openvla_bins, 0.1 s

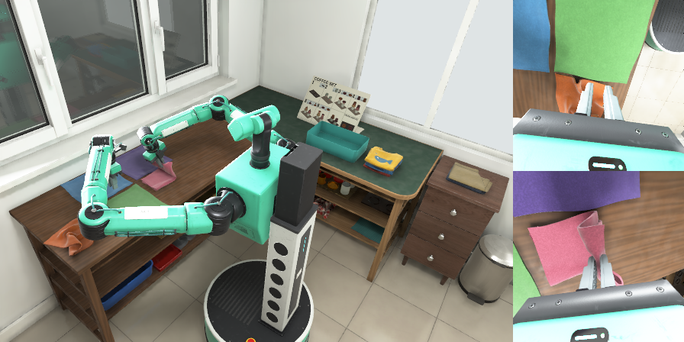R -485 -36 1876, 15 61 78, 57 -70 44, 7. L -614 59 1568, -5 80 60, 79 40 -47, 18. Base. Camera 1963, 5 -80 -60

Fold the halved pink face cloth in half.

124 134 126 135 132 124 12 126 130 124 128 128 128 42 128 128 128
